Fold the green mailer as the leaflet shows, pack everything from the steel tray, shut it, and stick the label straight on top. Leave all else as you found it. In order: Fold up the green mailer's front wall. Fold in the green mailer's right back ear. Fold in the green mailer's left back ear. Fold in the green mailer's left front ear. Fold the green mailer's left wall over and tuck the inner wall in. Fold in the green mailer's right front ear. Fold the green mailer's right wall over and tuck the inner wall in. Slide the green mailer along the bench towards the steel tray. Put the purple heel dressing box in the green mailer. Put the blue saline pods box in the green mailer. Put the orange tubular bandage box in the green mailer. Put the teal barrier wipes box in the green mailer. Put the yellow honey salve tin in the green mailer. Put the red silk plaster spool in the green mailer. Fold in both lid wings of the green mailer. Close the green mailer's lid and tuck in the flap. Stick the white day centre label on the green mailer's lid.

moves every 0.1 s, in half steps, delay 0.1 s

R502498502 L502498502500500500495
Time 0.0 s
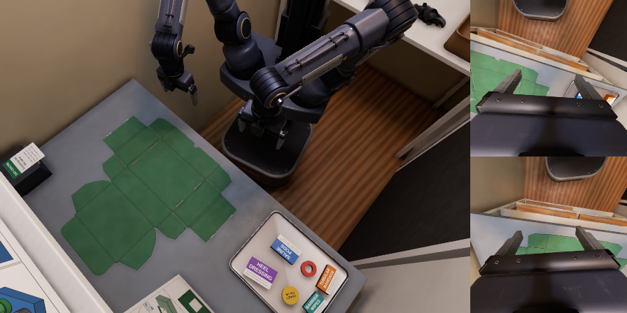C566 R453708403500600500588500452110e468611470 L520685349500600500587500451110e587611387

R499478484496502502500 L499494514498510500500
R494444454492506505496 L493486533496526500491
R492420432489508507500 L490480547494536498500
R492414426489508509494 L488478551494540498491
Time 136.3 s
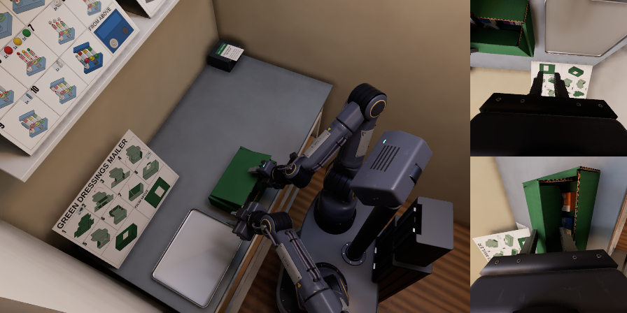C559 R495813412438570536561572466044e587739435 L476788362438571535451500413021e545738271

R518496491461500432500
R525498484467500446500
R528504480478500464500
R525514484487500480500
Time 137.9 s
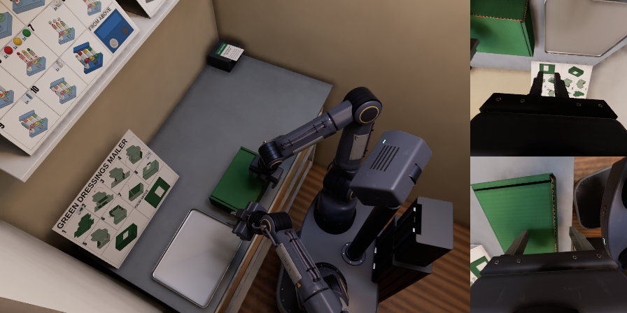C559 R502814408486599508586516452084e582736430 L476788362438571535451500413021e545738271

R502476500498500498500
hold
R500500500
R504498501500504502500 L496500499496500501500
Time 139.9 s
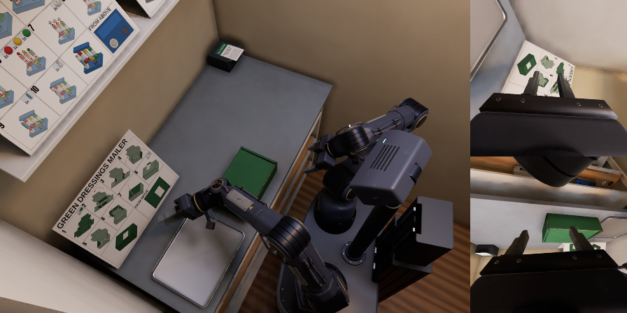C559 R544801419444582514475500403084e636783451 L417791362409527467475404490036e520741330

L500498498
hold
B500499498
B500495490
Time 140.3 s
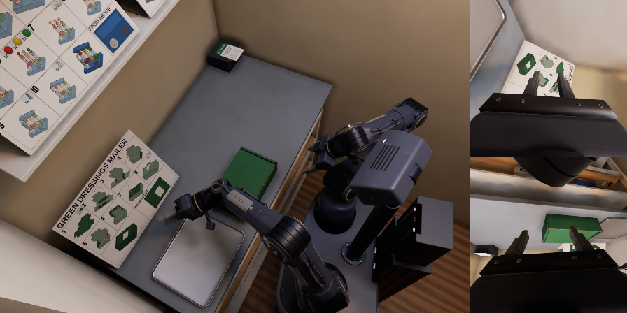C559 R544801419445582514475500403084e636782451 L417791362409526468476403491036e520741330

B501488480
B501482469
B502476459
B501471449
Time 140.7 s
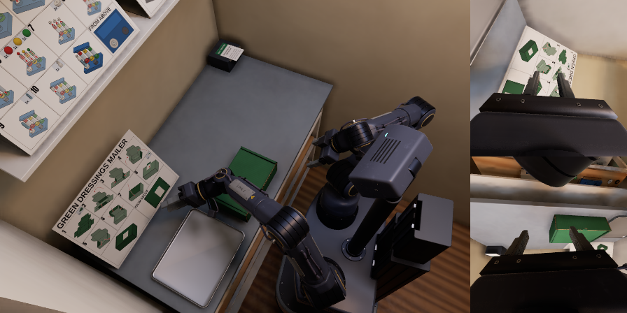C559 R548801425446582517470500405084e642782452 L419791374407526473475403492036e520741337

B501465439
B501462432
B501459427
B501456423
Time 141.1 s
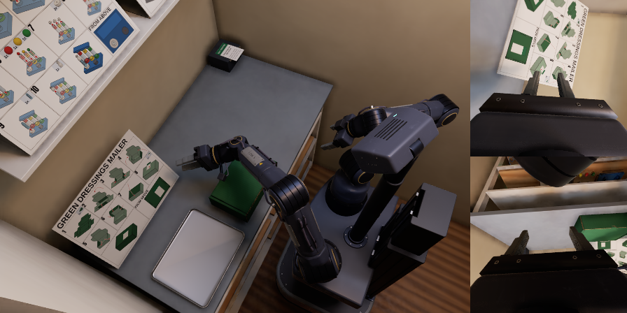C559 R567801444450582527452500412084e661782453 L431791420404526491474403497036e522741361

B501453418
B501453416
B501453416
B501455420
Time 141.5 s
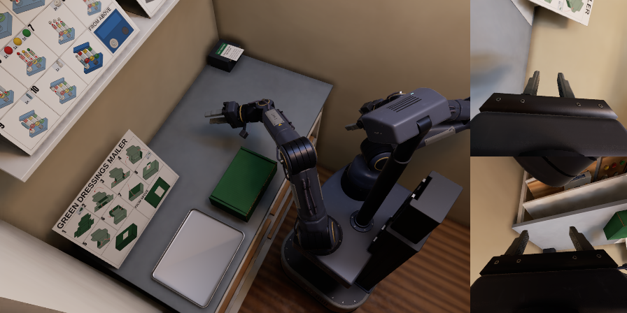C559 R595801463458582538433500426084e688782449 L456791471404526514474403503036e531741392

B501455421
B501458426
B501462434
B501466440
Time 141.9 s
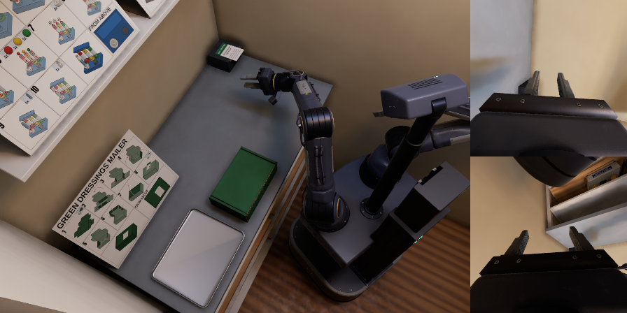C559 R624801474467582547418500442084e712782440 L491791512410526534476403509036e546741419

B501470447
B501477458
B501482468
B501488479
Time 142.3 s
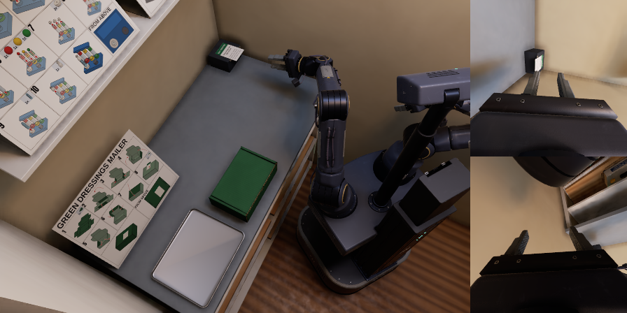C559 R642801477473582551412500453084e728782430 L515791532415526546477403512036e560741435

B500494490
hold
hold
hold
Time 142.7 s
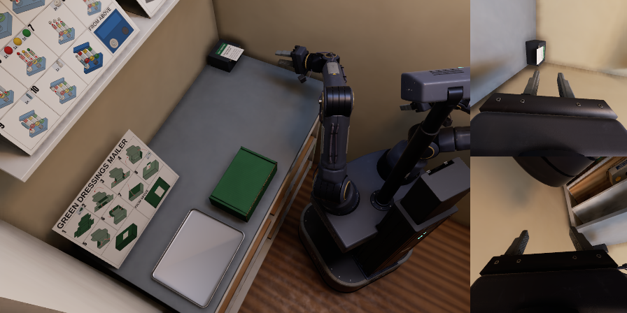C559 R648801477476582552410500457084e731782427 L523791537417526549477403513036e564741439

hold
hold
hold
L465514527
L432532555
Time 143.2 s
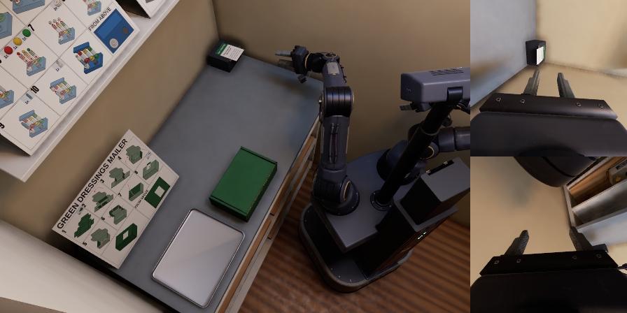C559 R648801477476582552410500457084e731782427 L523791537417526549477403513036e564741439

L413542568
L418538567
L417538569502502500500
L415540571
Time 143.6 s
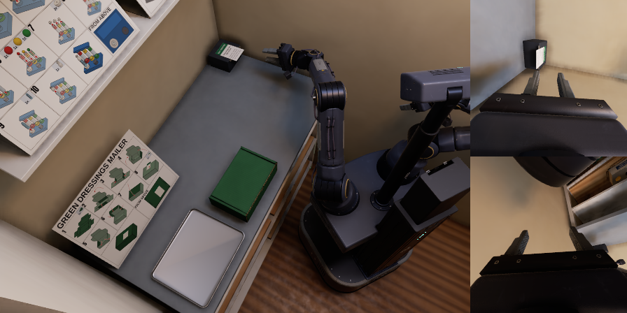C559 R648801477476582552410500457084e731782427 L508799550417526549477404513036e560749451

L417538569
L425534562
L451522540500502500500
L482506513
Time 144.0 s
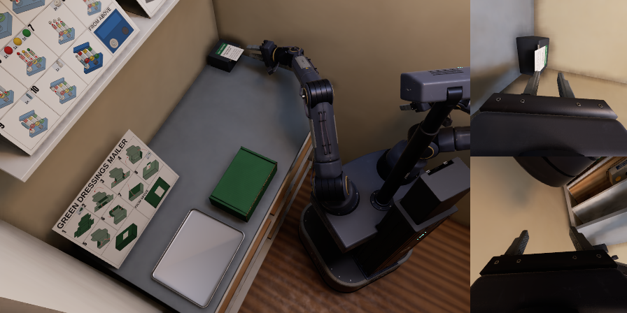C559 R648801477476582552410500457084e731782427 L491807564417526549477403512036e553763464

hold
hold
hold
hold
L487520504
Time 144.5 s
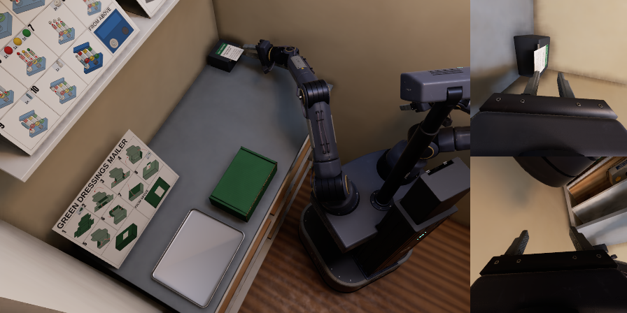C559 R648801477476582552410500457084e731782427 L489808566417526550477403513036e552765465

L476542512
L469550515
L469538515
L471526513
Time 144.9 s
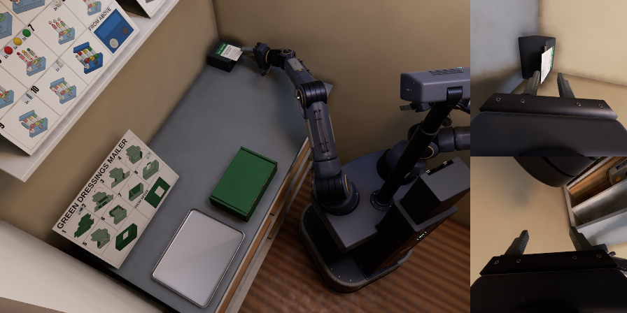C559 R648801477476582552410500457084e731782427 L485815569417526550477403513036e550770469

L473516514
L484506509
L494500501
hold
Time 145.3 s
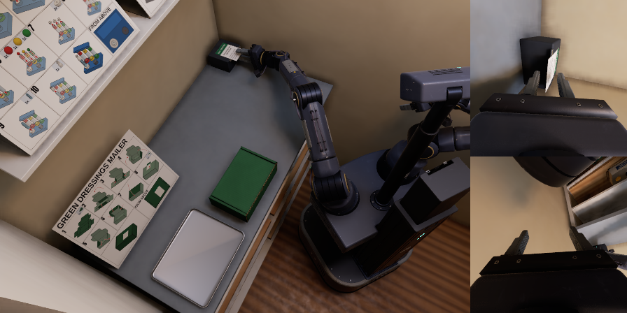C559 R648801477476582552410500457084e731782427 L479819572417526550477403513036e547776471

L500498498500500500464
hold
hold
hold
hold
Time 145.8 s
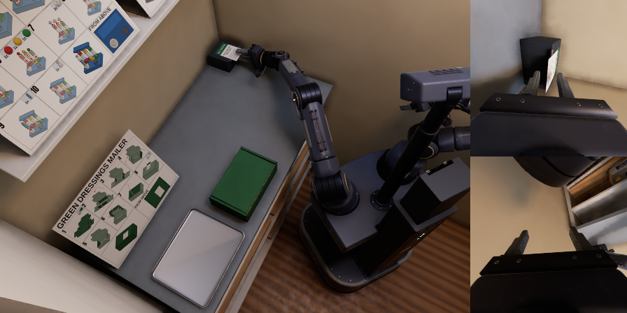C559 R648801477476582552410500457084e731782427 L479819572417526550477403513028e547776472

hold
hold
hold
L501508496
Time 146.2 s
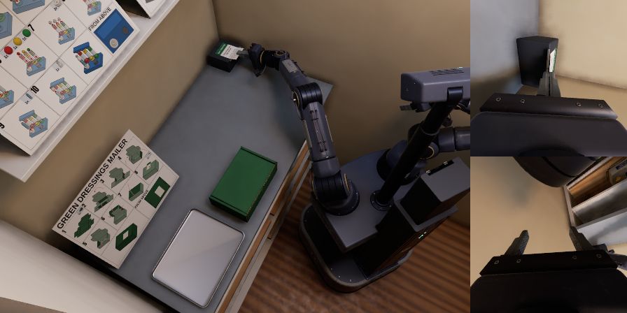C559 R648801477476582552410500457084e731782427 L479818572417525550478403512000e547776472

L500496498
L498480498
L494462499
L492450501
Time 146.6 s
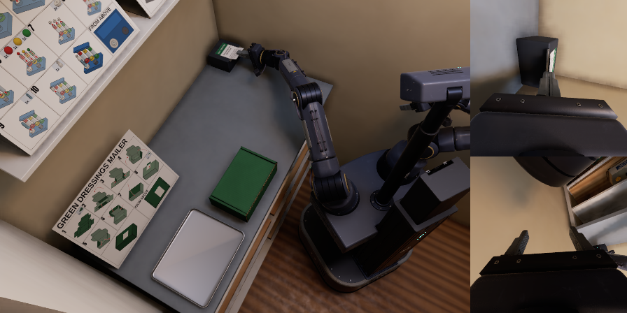C559 R648801477476582552410500457084e731782427 L479817572417526550478403512000e547775471

L489450502
L487446504
L487444504
L491438503
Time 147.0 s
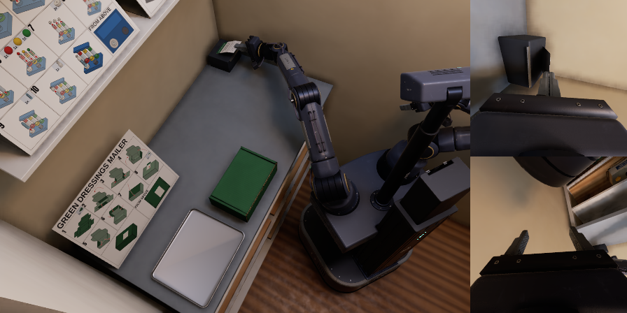C559 R648801477476582552410500457084e731782427 L477806573417526550477403513000e545774469

L500428498
L510422491502502500500
L524422480500504500500
L538428468498506498500
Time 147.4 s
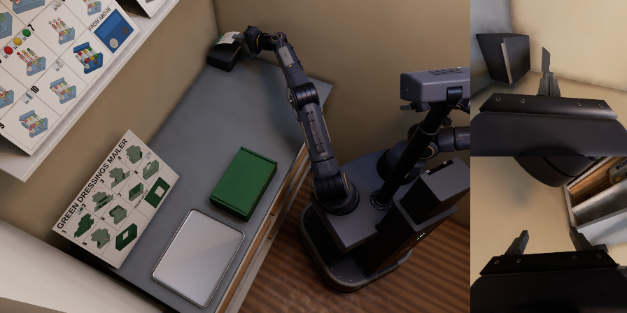C559 R648801477476582552410500457084e731782427 L477792573418526550477403513000e544770467

L559450451498510498500
L574482435497512495500e518412420
L581496427495514495500
L583498427495514495500
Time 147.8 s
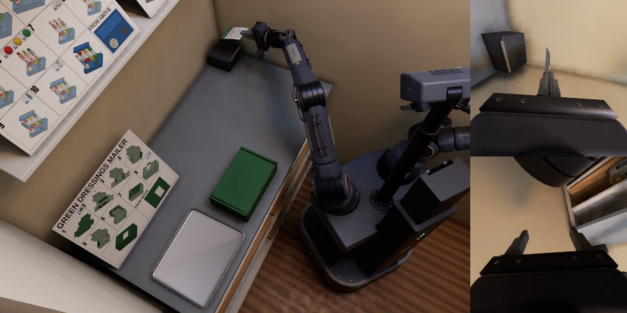C559 R648801477476582552410500457084e731782427 L489782564422528555477404516000e547754455

L586498425495516495500
L588498426495516495500
L586498425495514495500
L585498427495514495500
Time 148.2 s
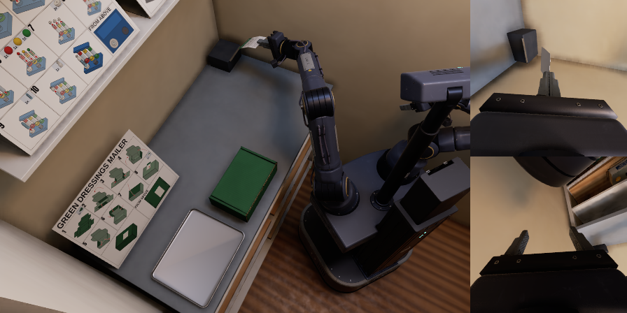C559 R648801477476582552410500457084e731782427 L507782549429532563476405522000e550741437

L585498427495514495500
L585498427495514495500
L585498427495514495500
L585496429495516493500
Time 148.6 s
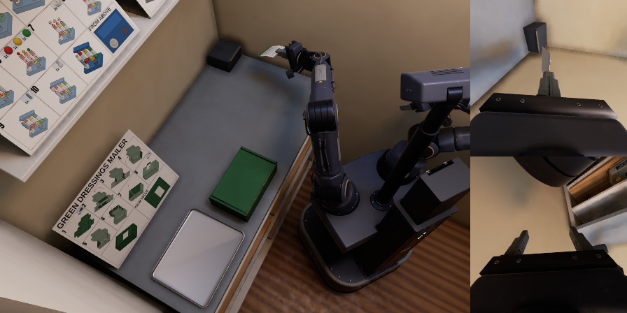C559 R648801477476582552410500457084e731782427 L525781534437537569476407527000e550735420

L585496427495516495500
L585498427495514495500
L588498426495514495500
L588498426495516495500
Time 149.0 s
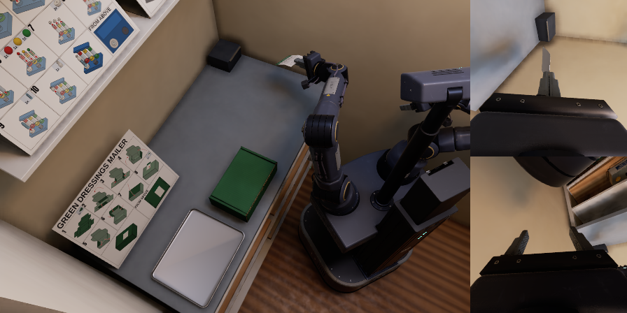C559 R648801477476582552410500457084e731782427 L543781519447541574476409533000e547733406

L587498428495516495500
L587498428495514495500
L587496428495514495500
L580496432495514495500
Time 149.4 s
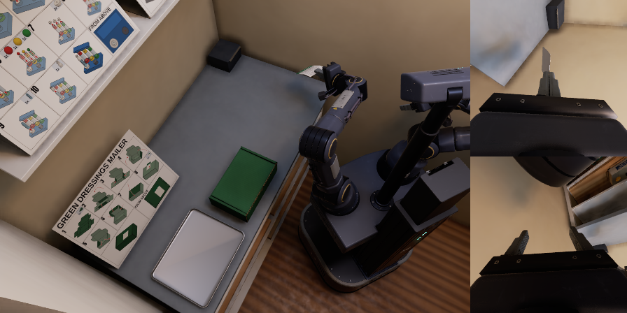C559 R648801477476582552410500457084e731782427 L559780505456544578477410538000e544734395

L550498456
L519500483
hold
hold
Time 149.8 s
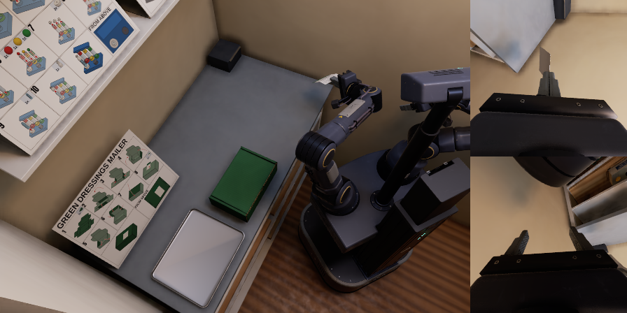C559 R648801477476582552410500457084e731782427 L572780494463547580478412542000e542734392

hold
hold
L500500502
L499498504
